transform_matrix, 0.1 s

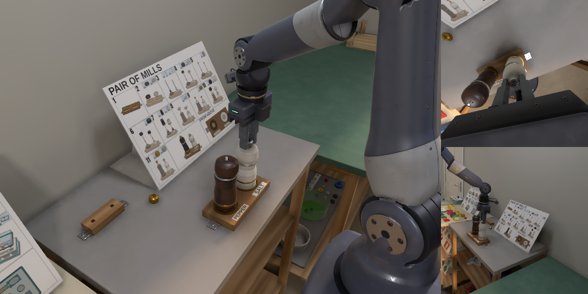R 430 -146 160, 0 0 -100, -12 -99 0, 24. Base. Camera 95 489 648, 45 -68 -58, -83 -55 1
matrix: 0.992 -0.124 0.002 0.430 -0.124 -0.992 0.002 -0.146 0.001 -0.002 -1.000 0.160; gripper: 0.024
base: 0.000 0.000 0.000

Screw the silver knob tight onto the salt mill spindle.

matrix: 0.992 -0.124 -0.007 0.430 -0.124 -0.992 0.004 -0.146 -0.008 -0.003 -1.000 0.159; gripper: 0.035
